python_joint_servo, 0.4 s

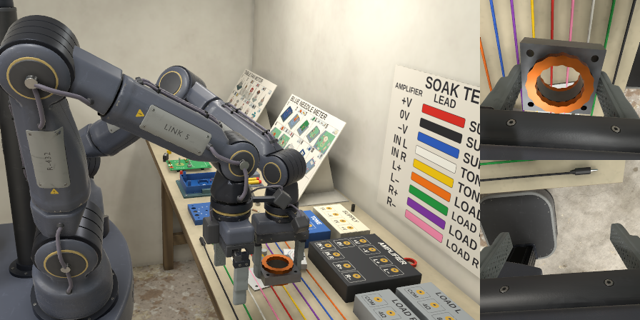R joints 6 -2 -2 121 -23 60 4, 321 -301 168, 0 0 -100, 0 -100 0, 110. L joints -36 66 15 62 -30 70 -34, 466 -176 89, 0 0 -100, -100 6 0, 78. Torso joints 478. Base. Camera 101 -1003 646, 30 89 -34, 95 -30 3
right.servo_j([0.105, -0.035, -0.031, 2.109, -0.402, 1.055, 0.063])
right.gripper.move(0.110)
left.servo_j([-0.626, 1.158, 0.266, 1.083, -0.528, 1.223, -0.602])
left.gripper.move(0.078)
torso.move(0.478)
base.move(0.000, 0.000, 0.000)

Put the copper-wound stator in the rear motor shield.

right.servo_j([0.105, -0.035, -0.032, 2.108, -0.402, 1.055, 0.062])
left.servo_j([-0.523, 0.909, 0.248, 1.372, -0.506, 1.166, -0.420])
left.gripper.move(0.068)
